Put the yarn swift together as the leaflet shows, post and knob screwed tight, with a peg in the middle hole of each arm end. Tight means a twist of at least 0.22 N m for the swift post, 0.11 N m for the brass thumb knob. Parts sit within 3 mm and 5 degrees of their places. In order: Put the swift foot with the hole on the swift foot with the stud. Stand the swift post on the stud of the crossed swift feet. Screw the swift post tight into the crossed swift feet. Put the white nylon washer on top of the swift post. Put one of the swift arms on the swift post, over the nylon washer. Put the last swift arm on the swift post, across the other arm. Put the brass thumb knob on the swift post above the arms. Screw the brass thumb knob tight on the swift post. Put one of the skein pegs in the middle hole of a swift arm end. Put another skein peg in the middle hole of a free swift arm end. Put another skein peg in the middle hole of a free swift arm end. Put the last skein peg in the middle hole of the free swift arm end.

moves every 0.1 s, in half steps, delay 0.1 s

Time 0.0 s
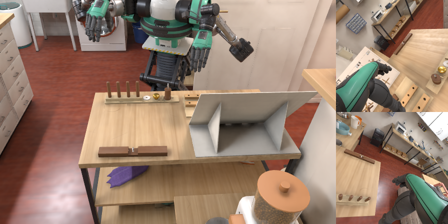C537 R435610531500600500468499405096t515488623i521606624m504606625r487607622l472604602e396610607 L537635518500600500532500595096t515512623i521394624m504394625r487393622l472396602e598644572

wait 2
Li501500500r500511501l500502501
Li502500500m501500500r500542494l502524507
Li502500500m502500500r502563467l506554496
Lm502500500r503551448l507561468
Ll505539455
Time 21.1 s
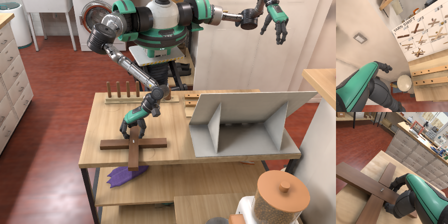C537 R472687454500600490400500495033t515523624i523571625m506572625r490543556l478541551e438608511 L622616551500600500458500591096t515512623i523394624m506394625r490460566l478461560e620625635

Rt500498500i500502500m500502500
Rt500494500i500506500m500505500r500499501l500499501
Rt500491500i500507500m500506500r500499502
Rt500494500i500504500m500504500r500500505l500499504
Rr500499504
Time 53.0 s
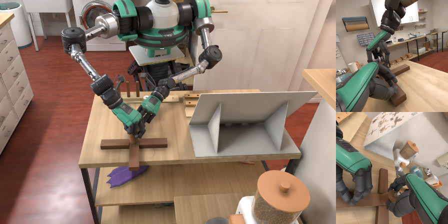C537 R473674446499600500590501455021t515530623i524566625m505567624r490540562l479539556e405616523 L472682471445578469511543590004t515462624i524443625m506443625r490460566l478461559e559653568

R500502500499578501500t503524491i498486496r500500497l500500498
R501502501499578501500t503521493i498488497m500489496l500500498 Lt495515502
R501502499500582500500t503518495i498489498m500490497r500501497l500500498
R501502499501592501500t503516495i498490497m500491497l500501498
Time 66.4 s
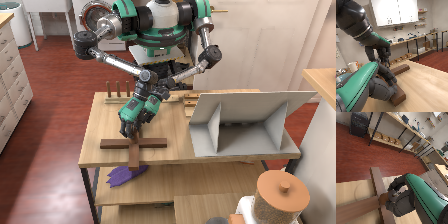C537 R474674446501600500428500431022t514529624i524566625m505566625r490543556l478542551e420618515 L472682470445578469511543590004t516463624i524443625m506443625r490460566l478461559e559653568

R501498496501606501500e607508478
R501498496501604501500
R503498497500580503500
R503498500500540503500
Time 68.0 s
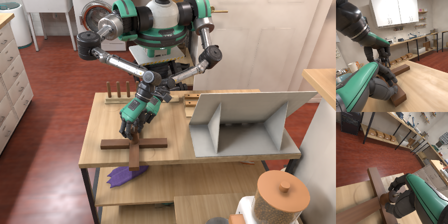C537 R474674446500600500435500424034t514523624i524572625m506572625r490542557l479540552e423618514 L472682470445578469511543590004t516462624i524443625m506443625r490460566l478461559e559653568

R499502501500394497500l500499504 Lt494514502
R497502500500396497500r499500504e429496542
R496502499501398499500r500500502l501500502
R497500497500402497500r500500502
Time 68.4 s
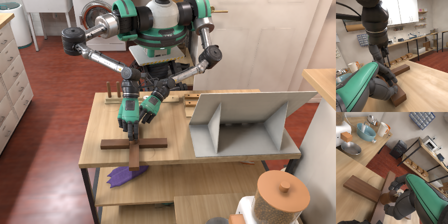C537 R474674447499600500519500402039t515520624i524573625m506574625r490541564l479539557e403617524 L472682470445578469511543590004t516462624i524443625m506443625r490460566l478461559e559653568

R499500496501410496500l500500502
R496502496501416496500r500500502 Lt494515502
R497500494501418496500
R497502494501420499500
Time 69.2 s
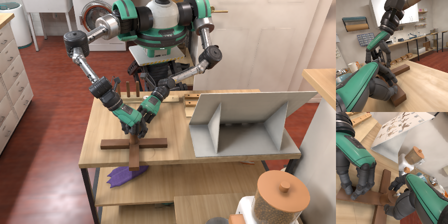C537 R473674446499600499599501486039t515520624i524573625m506574625r490541566l478539559e408620521 L472682470445578469511543590004t515462624i524443625m506443625r490460566l478461559e559653568

R500502497503416500500
R501500499503434500500
R501500499501466501500
hold
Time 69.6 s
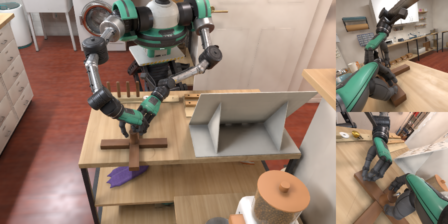C537 R473674446501600500592499540039t515520624i524573625m506574625r490541566l478539559e430622512 L472682470445578469511543590004t516463624i524443625m506443625r490460566l478461559e559653568

hold
hold
R499500499500502500500t500504500i500495500m500496500
R497500497500504500500t500510500m500490500
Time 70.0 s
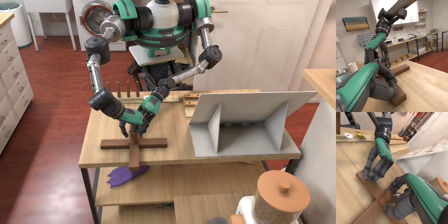C537 R473674446500600500591500541037t515520624i524572625m506573625r490541566l478539559e432622512 L472682470445578469511543590004t516463624i524443625m506443625r490460566l478461559e559653568

R497502497500508500500i500495500m500496500
R500502500500510500500t500503500i500495500m500495500
R499502499500512500500t500498500i500499500m500499500
R499502499500522500500t501513496i499494498m500492497r500500498l501500499e465496508
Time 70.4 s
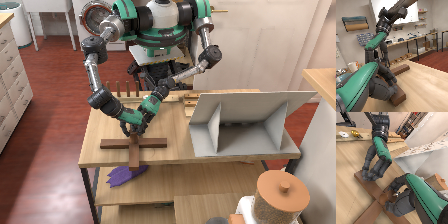C537 R473674446500600499594500535026t515527624i524567626m506568625r490541566l478539559e429622512 L472682470445578469511543590004t516463624i524443625m506443625r490460566l478461559e559653568

R499502499500550500500t503528490i498487495m499486494r500500497l501500497
R499502499500580500500t504535485i498483494m499482492
R499500501500594500500t505533486r500500497l501500497
R500500500500596500500i498483494r500500497l501501498e419480547
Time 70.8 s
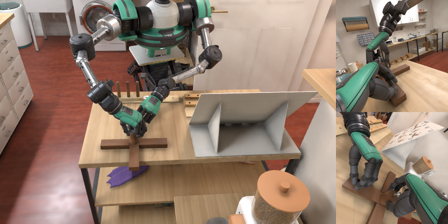C537 R473674446499600500599501483021t514530623i524566625m505566624r490541563l479539556e410621520 L472682470445578469511543590004t515463624i524443625m506443625r490460566l478461559e559653568

R501500501499592499500t505531488i497484495m500484494l501501498
R501500501499586499500t504528489i497485496m500486495r500500497l500500498
R503500500500582500500t504523492i498488497m500488496l500500498
R503502500500582500500t504520493i498488497m500489496r500500497l500500498
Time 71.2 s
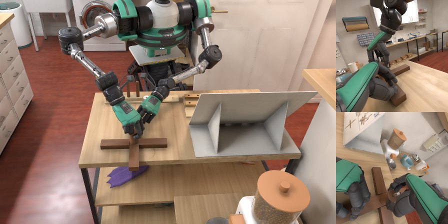C537 R473674446500600500573500432021t514530623i524567625m505566625r490541560l479540554e402618526 L472682470445578469511543590004t515463624i524443625m506443625r490460566l478461559e559653568

R503502500499582501500t503518494i499490497m500490496r500501497l500501498
R504502499500588503500t503516495i498491497m501491496
R504502499500598503500t503514496i499491498m501492497l500501499
R504502499499604501500i498492498r499501499l500501499
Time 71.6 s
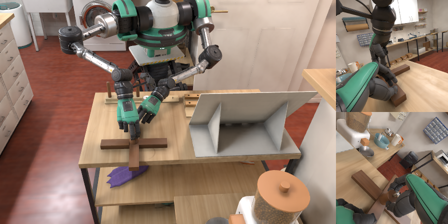C537 R473674446500600500508500400022t514529624i524566625m506566625r491541557l479541551e404617524 L472682470445578469511543590005t515463624i524443625m506443625r490460566l478461559e559653568

R504500499499604501500t504517495i498491498m500491497 Lt495514502
R503500497500604503500t504518494r499501499
R504502496500606503500t504520494i498490497m500490496r500501499e594498457
R504500496500606503500
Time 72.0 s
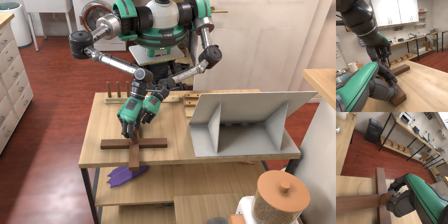C537 R473674446501600499435500424022t514529624i523566625m506566625r490542556l478541551e420618515 L472682471445578469511543590004t516462624i524443625m506443625r490460566l478461559e559653568

R504500496500606503500
R501500496501606501500i499490497 Lt495515503
R501500496501604501500e610508487
R503500497501582501500
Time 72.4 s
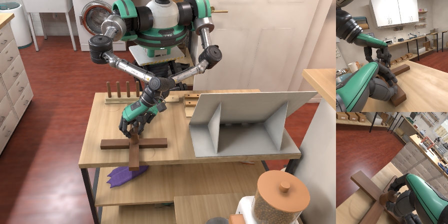C537 R473674446501600499401501483022t513529624i524566625m506566625r490543556l478541551e436620511 L472682470445578469511543590004t516462624i524443625m506443625r490460566l478461559e559653568

R503500497501540501500
R501500499
Rt506519494
hold
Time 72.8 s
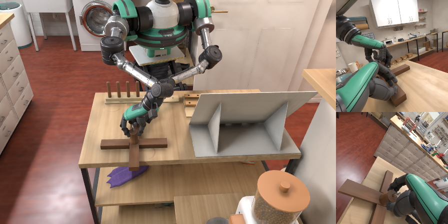C537 R474674446500600500401500510022t513529624i524566625m507566625r490543556l478541551e448621510 L472682470445578469511543590004t516462624i524443625m506443625r490460566l478461559e559653568

R501500499500498500500t503510498i499495499m500495499
R503500497500494500500t499500500i500499500m500500501
R503500497500470500500t499499500i500501500m500501500
R503500497500430500500t499499500i500501500m500501500
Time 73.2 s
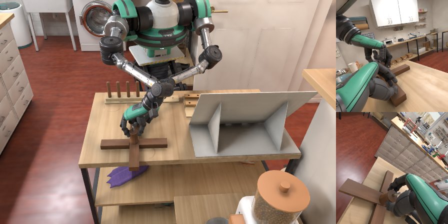C537 R474674446500600499400500500025t514528624i524568625m506568626r490543556l478541551e445620510 L472682470445578469511543590004t516462624i524443625m506443625r490460566l478461559e559653568

R501500499501402499500t500498500i500501500m500501499e401484510
R500500500503394500500t500497500i500502500m500501499
R499502501501394499500t501493500i500505500m500505499r500500503l500500503 Lt494515502
R499502501501394499500m500506500r500499504l500499503
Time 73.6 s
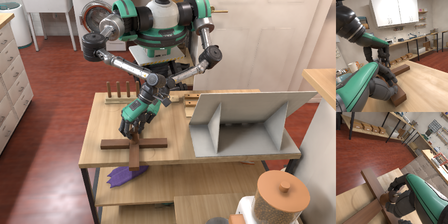C537 R474674445500600500421500438029t513526624i524570625m506570625r490543556l478541551e429618512 L472682470445578469511543590004t516462624i524443625m506443625r490460566l478461559e559653568

R499502501501394499500i499503500m500503500r500498507l501498506e410490539
R499502501501394499500l500499504
R497500500500394497500r500500503l500500503
R496502499500396497500r500500502l500500502
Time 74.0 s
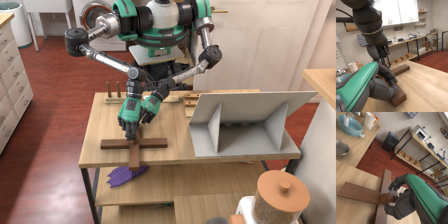C537 R474674446499600500490500400038t514521624i524573625m506575625r490541563l478540557e410617520 L472682470445578469511543590005t516463624i524443625m506443625r490460566l478461559e559653568

R496500499500402497500r500500502
R496500496501412496500
R497500494501418496500r500500502l500500501 Lt494514503
R497500494501418499500r500499501e508502494
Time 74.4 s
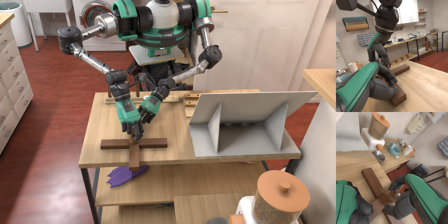C537 R473674447499600500558500418038t514520624i523573625m506574625r490541565l478540558e401618526 L472682470445578469511543590004t516463624i524443625m506443625r490460566l478461559e559653568

R499500496501418499500
R499500496503416497500l501499501
R499502496503408497500
R499500496500404497500
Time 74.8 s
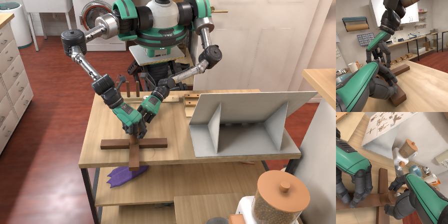C537 R473674446499600500595501468038t514520624i523573625m506574625r490540566l479539559e405619523 L472682471445578469511543590004t515462625i524443625m506443625r490460566l478461559e559653568

R500502497501408499500 Lt495515502
R500502497501416499500
R500500497500434500500
R500500500501466501500
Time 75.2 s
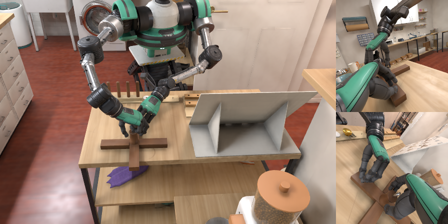C537 R473674446501600499594499533038t514520624i523573625m506574625r490540566l479539560e424622514 L472682470445578469511543590004t516462625i524443625m506443625r490460566l478461559e559653568

Lt494515502
hold
hold
R500502497 Lt494516501
